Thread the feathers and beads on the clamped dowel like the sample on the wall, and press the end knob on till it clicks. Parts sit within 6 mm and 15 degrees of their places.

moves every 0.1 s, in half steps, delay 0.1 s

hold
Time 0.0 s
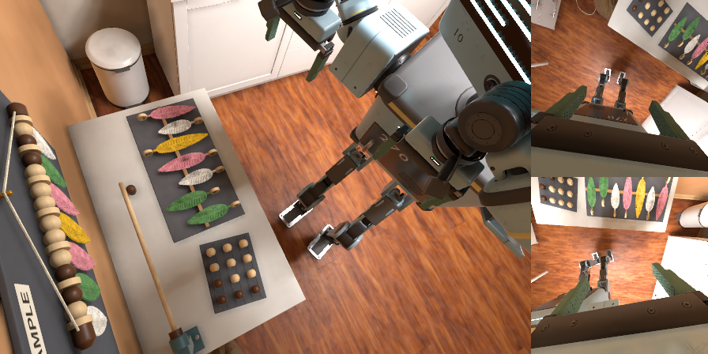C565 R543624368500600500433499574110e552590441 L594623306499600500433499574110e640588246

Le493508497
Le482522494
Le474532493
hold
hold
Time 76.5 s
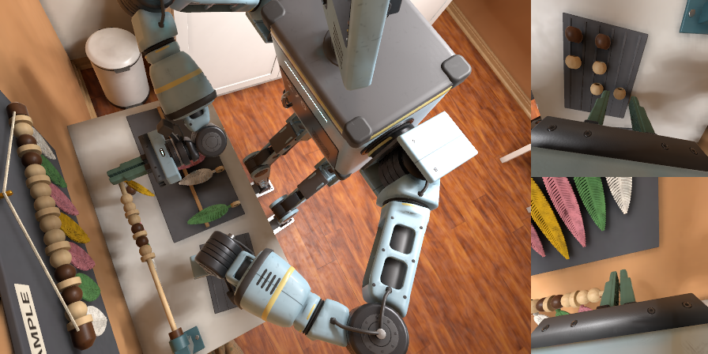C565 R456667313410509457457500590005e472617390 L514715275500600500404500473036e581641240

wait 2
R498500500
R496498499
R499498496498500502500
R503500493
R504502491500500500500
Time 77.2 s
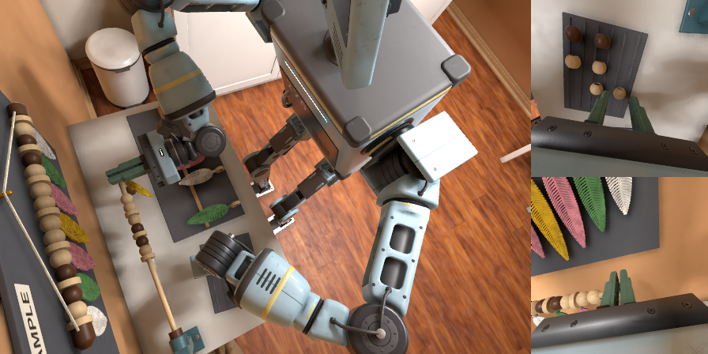C565 R455666312410508457457500590005e472617390 L514715275500600500404500473036e581641240

R504500491
R504500491
R504500491
R504500491
R505500493
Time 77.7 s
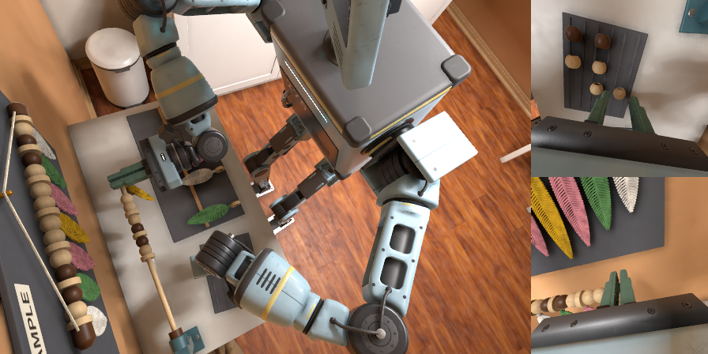C565 R457667310410509457457500590005e473618388 L514715275500600500404500473036e581641240

R503500495
hold
hold
R503500493e508492490
R506500489500500500512e511490485 L502502500
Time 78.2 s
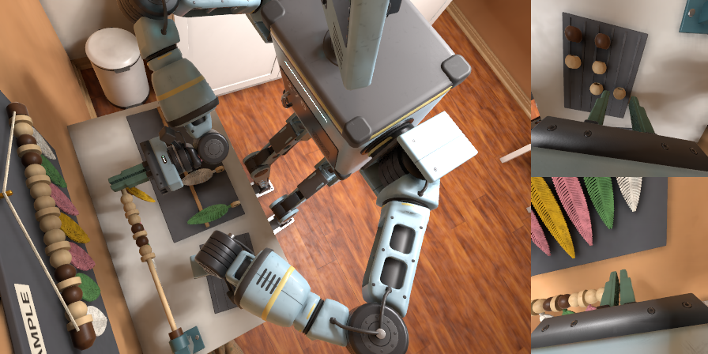C565 R457667309410509457457500590005e474618387 L514715275500600500404500473036e581641240

R504500491e508492490 L500510500
Re503500495 L500520500
L498524500
L502528502
L500520500500498500500
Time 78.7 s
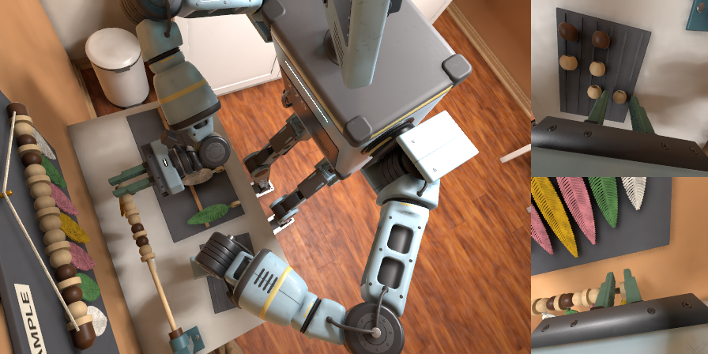C565 R458667307410509457457500590017e475617385 L514719275500600500404500473036e580643240

R504500501 L500516500
R513500505 L500510500
R523500513502500498500e507488494 L500504500500500500464
R534500534504500491500e502476508
R538504555510500481509
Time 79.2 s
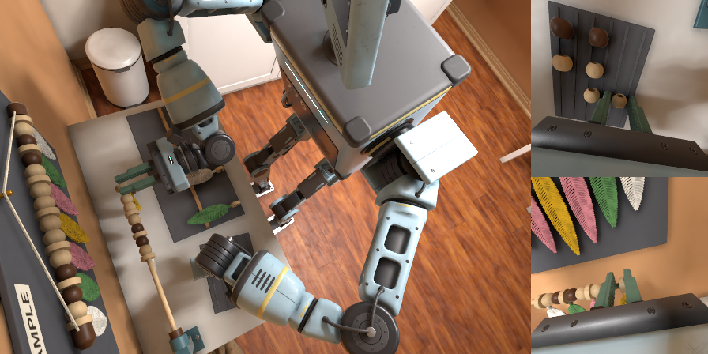C565 R462667310410510457457500590017e476616384 L514722275500600500404500472024e580645240

R524508573514504468500
R507516582516510458500
R500516586513518456500
R500520588509526455500
R500524586505536456500
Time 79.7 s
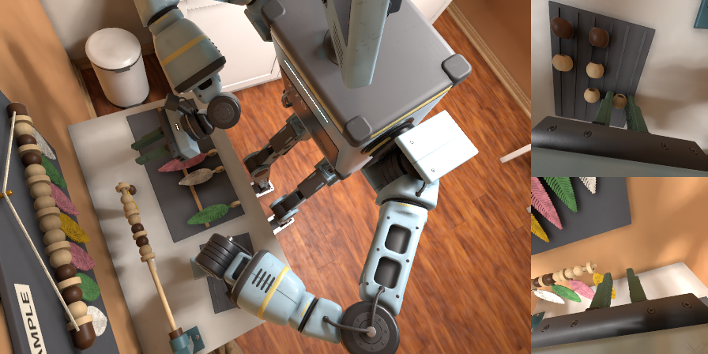C565 R466670331416544468466503594026e471610400 L514722275500600500404500472023e580645240

R499526584501546459500 L500498500
R499528582498552464500 L500488500
R500528578499556465500 L500474500
R502528577499558465500e491508535 L495450505500500502500
R504528575497558468500e496494540 L488432513499500504500e500482500
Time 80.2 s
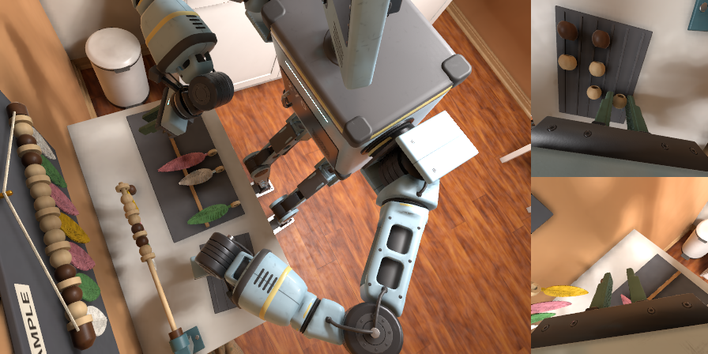C565 R466678353432573503514509599026e466615414 L514718275500600500404500472023e580644240

R508528574493562469500e495504544 L473428534496496511500e483462506
R515530572491568469500 L461440555494494518500
R523530571490576471500 L447442569490494522500
R532534563486582474500 L444448575491494524500
R541536549482590481500e496532548 L444448575491494524500
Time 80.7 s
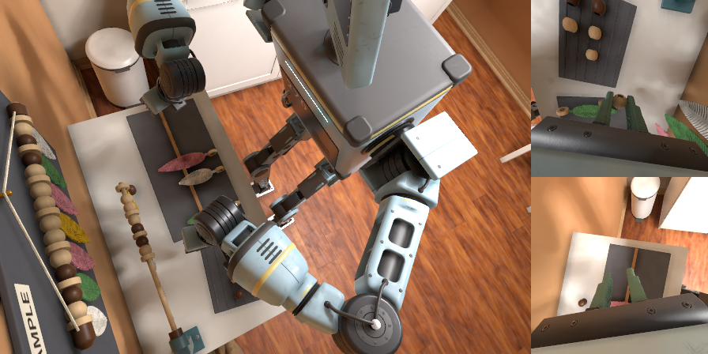C565 R471686373467590529573505569026e464619426 L505700288485599494406484469023e574635243

R550534534481596488500e499526541 L444448573489492525500
R554532525482598492500e501522541 L446448573489492525500
R555532517482598494500 L444448573491494526500
R557532510485598497500 L444448573491494526500
R558530504489598498500 L441448570491494524500e442468562
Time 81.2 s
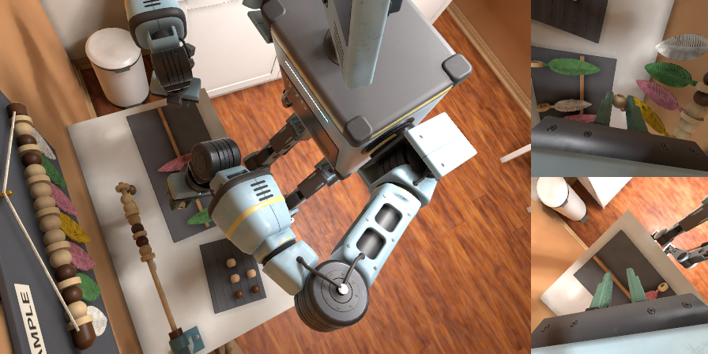C565 R485696381502597524599502484026e463627439 L490686309463591484415460465023e557628254

R555526499492596500500 L431450560489494525500
R552526493494590501500 L420456546491494524500
R543522491498576500500 L414466520492496520500
R533516491500562500500 L414474498493500516500
R521510493498542500500 L427484483494500511500
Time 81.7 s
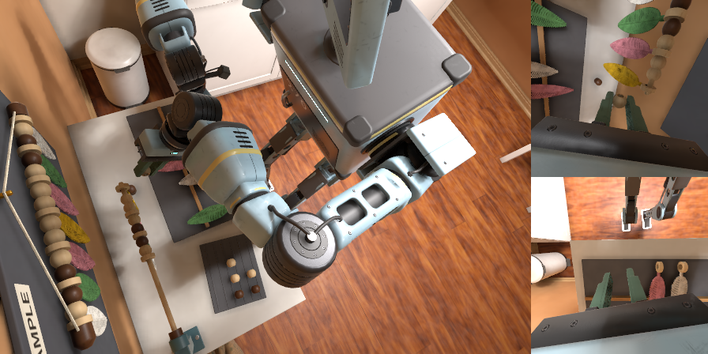C565 R499703380515598511556501417026e464633444 L469674321446580474427440466023e543622271

R513506495498524500500 L446490477495500507500
R506502499500512500500 L470496476499502504500
L488498480
L498500488
hold
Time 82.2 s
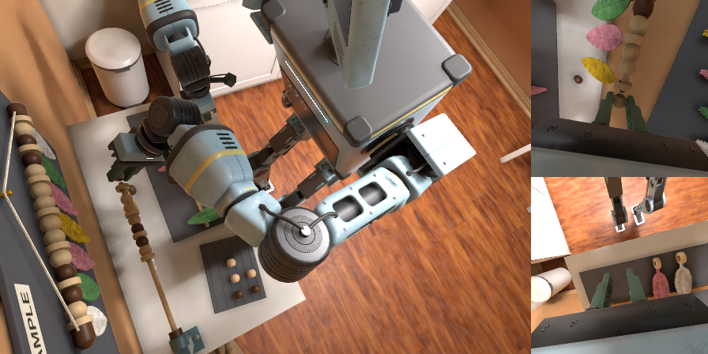C565 R501704379516598507541500409026e464635445 L459672316442577473430436467023e541623273

hold
L502500500
L502500498498498500500
L503500495
L503500495
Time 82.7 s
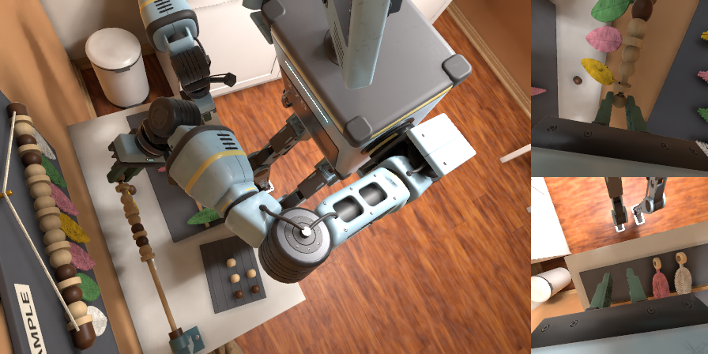C565 R501704379516598507542500409026e464635445 L459672316442577472431436467023e542623273

L505500493
L504500491
L504500491
L506500489500500500500
L504500491
